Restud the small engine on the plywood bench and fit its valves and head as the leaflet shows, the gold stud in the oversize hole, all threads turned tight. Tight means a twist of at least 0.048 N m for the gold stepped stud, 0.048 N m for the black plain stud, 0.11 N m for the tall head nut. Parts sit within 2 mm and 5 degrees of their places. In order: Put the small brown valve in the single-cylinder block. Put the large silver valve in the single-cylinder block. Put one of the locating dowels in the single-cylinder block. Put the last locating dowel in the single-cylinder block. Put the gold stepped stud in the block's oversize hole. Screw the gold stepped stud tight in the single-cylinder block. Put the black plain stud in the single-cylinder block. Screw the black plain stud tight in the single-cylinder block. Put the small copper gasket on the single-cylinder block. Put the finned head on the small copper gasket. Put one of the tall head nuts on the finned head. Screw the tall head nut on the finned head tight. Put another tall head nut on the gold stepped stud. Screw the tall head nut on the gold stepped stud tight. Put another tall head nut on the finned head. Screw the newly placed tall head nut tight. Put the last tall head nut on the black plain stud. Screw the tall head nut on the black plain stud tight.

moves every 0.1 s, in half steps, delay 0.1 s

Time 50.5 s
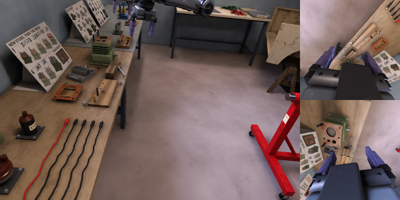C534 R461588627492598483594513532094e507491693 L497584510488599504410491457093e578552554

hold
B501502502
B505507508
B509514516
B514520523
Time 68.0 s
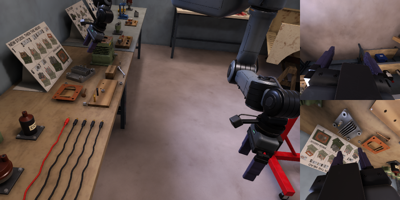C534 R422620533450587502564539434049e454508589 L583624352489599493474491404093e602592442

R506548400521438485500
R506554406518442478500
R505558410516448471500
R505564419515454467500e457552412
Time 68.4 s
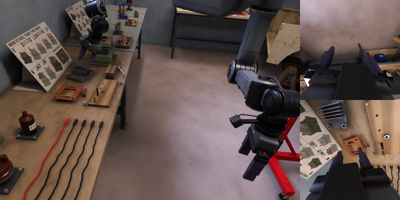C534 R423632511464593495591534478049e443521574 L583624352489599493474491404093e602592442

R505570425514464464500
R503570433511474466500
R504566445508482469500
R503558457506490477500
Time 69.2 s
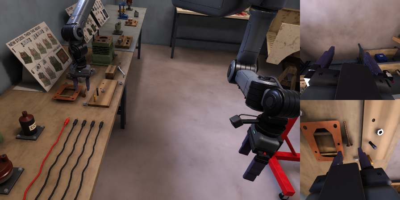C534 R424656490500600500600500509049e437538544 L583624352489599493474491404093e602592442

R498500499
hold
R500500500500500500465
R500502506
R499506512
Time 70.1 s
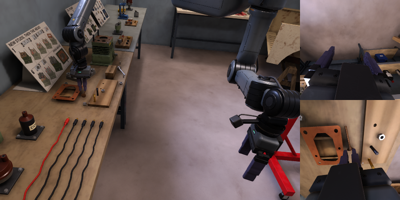C534 R424659495500600500600500509014e437538547 L583624352489599494474491404093e602592442

R499510520
R500506515
R500504508
hold
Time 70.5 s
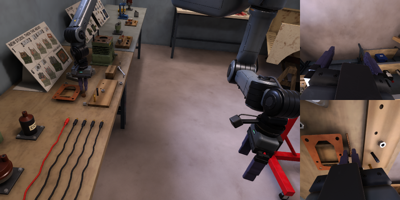C534 R424661499500600500600500509014e438538549 L583624352489599494474491404093e602592442

hold
hold
R500506500
R500512500
R502518501
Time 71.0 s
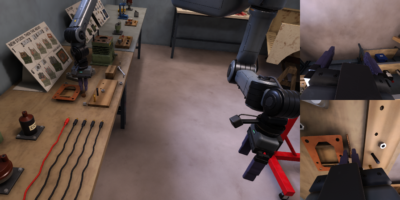C534 R424662499500600500600500509014e438539549 L582624352489599494474491404093e602592442

R500522500
R500522500
R500520500
R500516500
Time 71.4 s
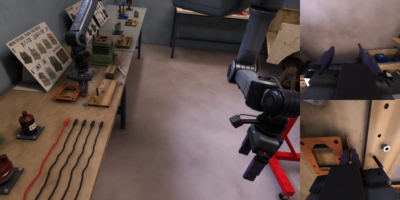C534 R424666499500600500600500509014e439542546 L583624352489599493474491404093e602592442

R500512500
R500506500
hold
hold
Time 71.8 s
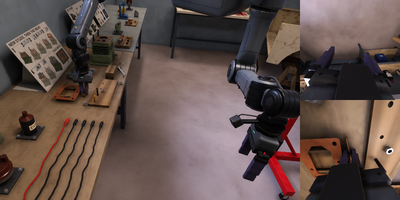C534 R424669499500600500600500509014e439543546 L583624352489599493474491404093e602592442

R500500500500500500486
hold
hold
hold
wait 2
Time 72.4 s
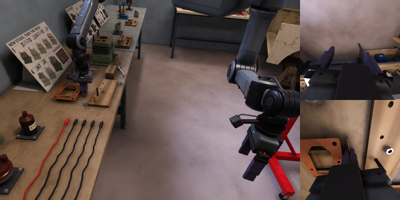C534 R424669499500600500600500509006e439543546 L583624352489599493474491404093e602592442

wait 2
R502500499500504500500
R506500500500508500500
R510500501500512500500
R512500501500516500500
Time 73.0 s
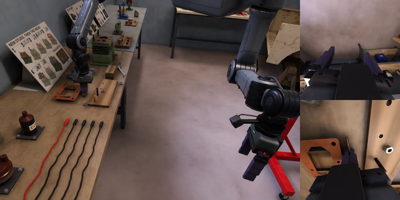C534 R425669499500600500600500504006e439543546 L583624352489599493474491404093e602592442

R513500499500514500500
R508500500500510500529
R504500501
hold
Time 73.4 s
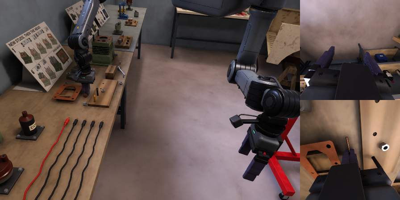C534 R427669499500600500600500495006e440543547 L583624352489599493474491404093e602592442

hold
hold
hold
hold
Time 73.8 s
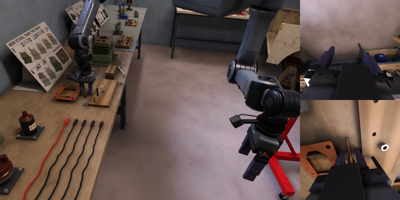C534 R427669499500600500600500495035e440543547 L583624352489599493474491404093e602592442

hold
R499498498504500499500
R499496496509502498500
R500496492515502500500
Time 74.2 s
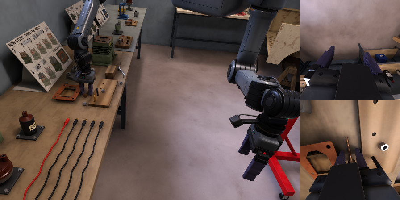C534 R427668498501600503600500495035e439544545 L583624352489599494474491404093e602592442

R500496492521500499500
R500496492523500498500
R498494491523500498500
R498496493525500498500
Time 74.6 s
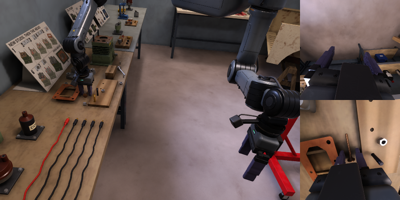C534 R427667497502598520600499494035e439547533 L583624352489599493474491404093e602592442

R498498491525500500500
R500498492523500500500
R500498492521500499500
R500498494517500498500
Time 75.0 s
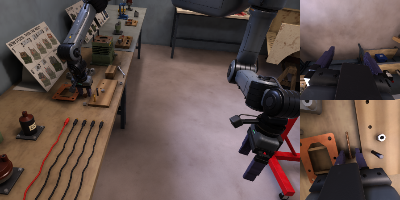C534 R426667495502593537600500494035e442550518 L583624352489599493474491404093e602592442

R501498496513500499500
hold
R500500500502500501500
hold
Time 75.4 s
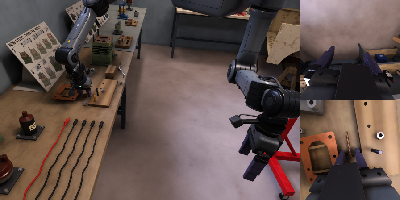C534 R426666495503591542600500494035e444552513 L583624352489599493474491404093e602592442

R501500498500500500465
hold
R500500500
hold
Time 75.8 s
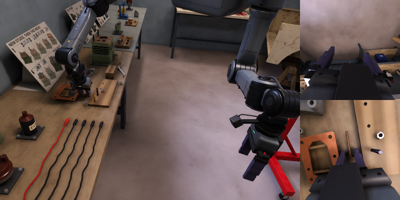C534 R426666494503591542600500494024e444552512 L583624352489599493474491404093e602592442

hold
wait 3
R500492500
R499482502
R497466510499502504500
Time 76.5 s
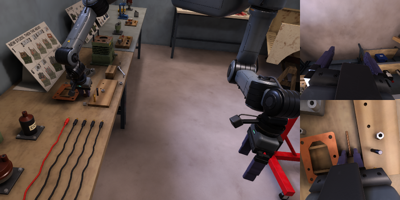C534 R427665494502591542600500494023e443551514 L583624352489599493474491404093e602592442

R497454518495504511500
R495440536490508520500
R495432550485512527500
R493428566480520536500
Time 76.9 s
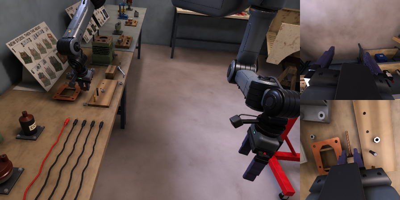C534 R426654500493593537599512489023e437541534 L583624352489599494474491404093e602592442

R494426577477526541500
R497430582474530543500
R497434588473536540500
R498438595476540537500
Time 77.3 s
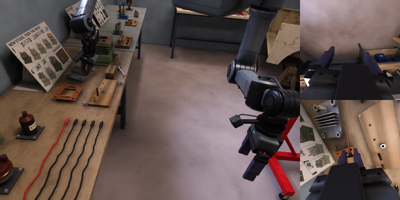C534 R424638517470592523586537465023e439527564 L582624352488599494474491404093e602592442

R499442599477544533500
R502446600478548527500
R503448604481552526500
R503452606481554526500
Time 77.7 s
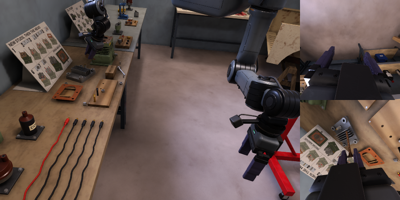C534 R424624540455587521556545431023e451511585 L583624352489599494474491404093e602592442

R505456607479554523500e567430567
R504458609479554525500e575432561
R504460609476554527500
R506464611476554529500
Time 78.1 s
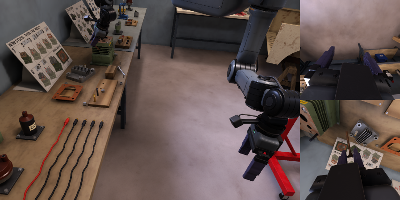C534 R425615564449581528513539409023e467495599 L583624352489599494474491404093e602592442

R504466611473552530500
R502470608475548533500e561450520
R498472607478540538500e544468512
R496482592483528539500e523496508
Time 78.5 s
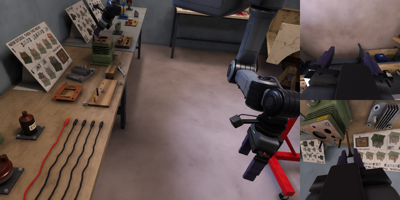C534 R426607589442574534469518407023e480484603 L582624352489599494474491404093e602592442

R494490579492518539500e491522502
R490502560499508535500e450544487
R491510543504500530500e422562473
R492514523505498522500e427560470
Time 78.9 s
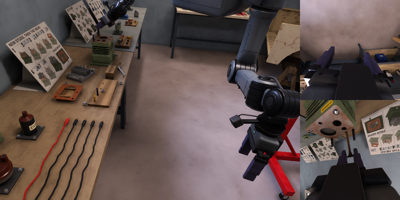C534 R425606605428558537455502411023e472492601 L583624352489599494474491404093e602592442

R494514507503498511500e447544474
R496510499501498504500
R499506498
hold
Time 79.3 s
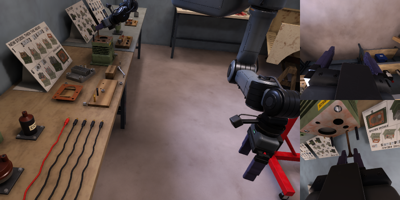C534 R424608607423552537457500410023e465498598 L583624352489599493474491404093e602592442

hold
R498510499
R498522499
R499532498e468536479
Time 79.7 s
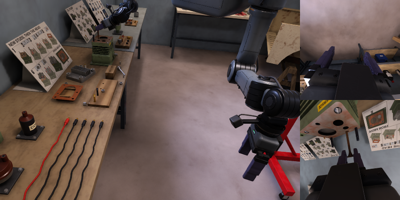C534 R424610607423552537457500410023e463500597 L583624352489599494474491404093e602592442

R500536500e467536475
R502534501501500498500
R502530501498500493500
R501526498493500486500
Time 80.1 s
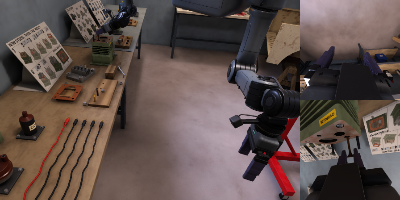C534 R424618607424553536457500410023e458506593 L583624352489599493474491404093e602592442

R501520498488500476500e516452510
R503518497483500469500e527434515
R505514497483500464500
R505512497481500462500
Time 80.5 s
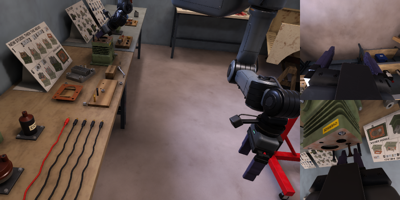C534 R424623607435569531457500410023e464495596 L582624352489599494474491404093e602592442

R504512499481500462500
R504514499483500462500
R506514500483500462500
R506512500483500462500
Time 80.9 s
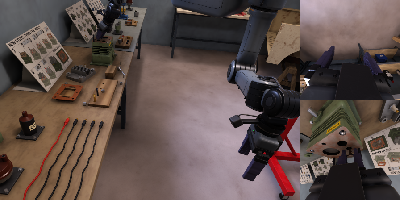C534 R425625606457588520457500410024e467488597 L582624352489599494474491404093e602592442

R504510499483500464500
R502510499484500467500
R502510499485500469500
R502508499490500477500
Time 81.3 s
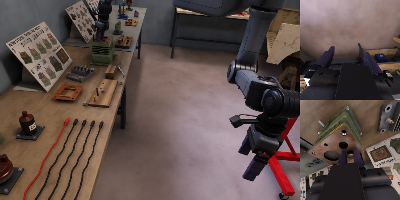C534 R425628606482598508457500410023e465489596 L582624352489599494474491404093e602592442

R502506499495500486500
R502504499498500493500
hold
hold
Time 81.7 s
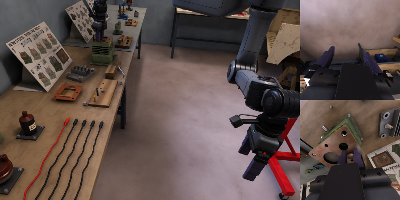C534 R426629606491600504456500410023e464491596 L583624352489599493474491404093e602592442

R500500500500500500510
hold
hold
hold
hold
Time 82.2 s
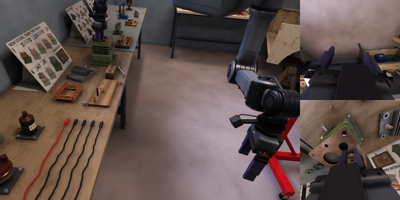C534 R426629606491600504456500410033e464491596 L583624352489599493474491404093e602592442

hold
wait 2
R500494500
R501488498
R508476494503500505500
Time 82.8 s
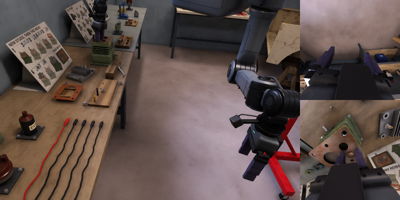C534 R426628606491600504456500410033e464490596 L583624352489599493474491404093e602592442

R519468484508500508500
R534468472511500511500e530462510
R551474458511502511500
R566492445508510510500
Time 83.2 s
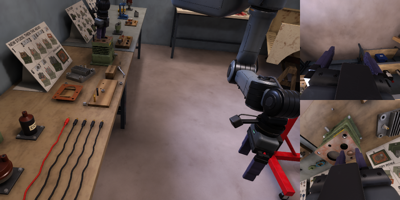C534 R431621601484598511456503410033e470481597 L582624352489599493474491404093e602592442

R577514436502518507500
R581534430492528500500
R580552432483536493500
R575566437481538487500
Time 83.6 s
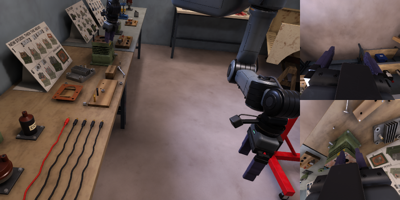C534 R448626587484598512441500419033e468486597 L583624352489599493474491404093e602592442

R570574440478536482500e469570494
R562582444477528479500e459576483
R554588452477518477500e451582473
R542584466479508478500
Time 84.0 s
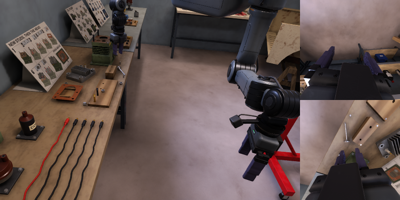C534 R464644574499600497423498436033e459503593 L583624352489599493474491404093e602592442

R528572474484502483500
R518552486490500489500
R508532492495500495500
R502514499
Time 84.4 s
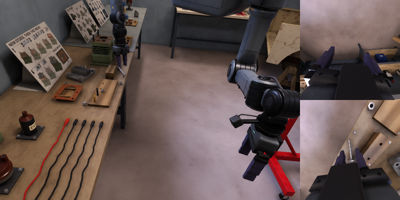C534 R469658569511599487422500438033e453515588 L583624352489599493474491404093e602592442

R502504501
hold
hold
R498510499500504500487
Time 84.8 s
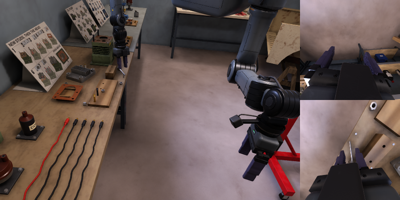C534 R470659569511598487422500438033e453516587 L583624352489599493474491404093e602592442

R496524499500506500500
R499534498500506500500
R501538498500504500500
R500530500
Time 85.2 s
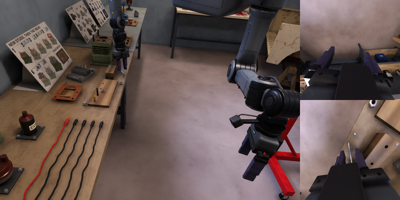C534 R469665569510598486419500441021e451522584 L582624352489599493474491404093e602592442

R500518500
R499508502
hold
hold
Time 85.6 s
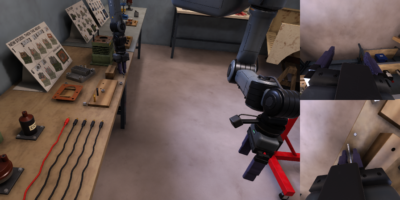C534 R469669569510598486419500441020e451525583 L583624352489599493474491404093e602592442

R500500500500500500480
hold
hold
hold
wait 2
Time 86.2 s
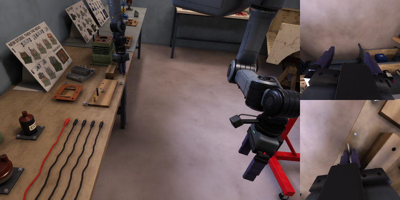C534 R469669569510598486419500441006e451525583 L583624352489599494474491404093e602592442

hold
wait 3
R499498502500508500500
R498498506500514500500
R497496510502520501500
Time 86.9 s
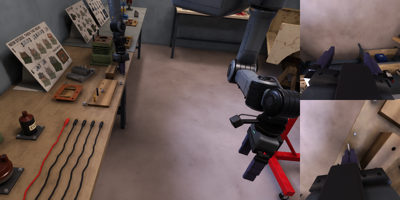C534 R469668569510598486417500445006e451525583 L583624352489599493474491404093e602592442

R495496511501528502500
R495496511499530502500
R494496513500530500500
R494498513500530500500
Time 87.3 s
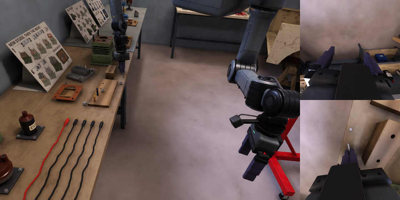C534 R468668572506599484407500463006e452524584 L583624352489599494474491404093e602592442

R494500513500530500500
R497502512500530500500
R495502509500528500500
R495502509500526500500
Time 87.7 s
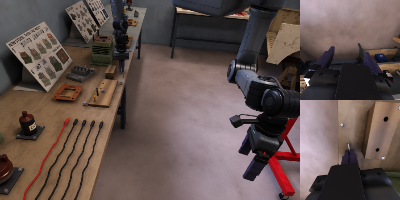C534 R467668574502599483401500486006e452524584 L583624352489599494474491404093e602592442

R497504512500526500500
R497502510500520500500
R498502506498514499537
R497500503
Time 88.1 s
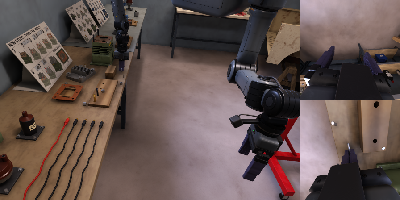C534 R466668576500599483400500503006e453525584 L583624352489599494474491404093e602592442

R499500502500502500500
hold
hold
hold
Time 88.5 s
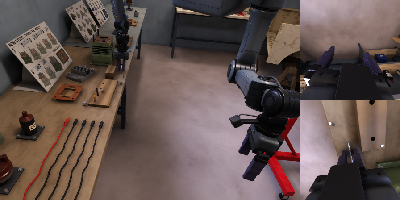C534 R466668577499598482400500505037e453526585 L583624352489599493474491404093e602592442

hold
hold
hold
hold
R500498506496500501500
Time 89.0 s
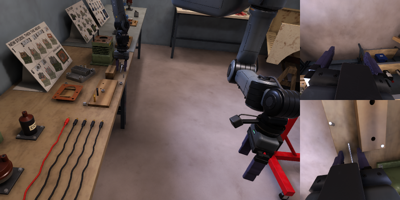C534 R466668577499598482400500505043e453525585 L583624352489599493474491404093e602592442

R499498510489500501500
R499496518483500502500
R498496522477498500500
R498496522475498500500
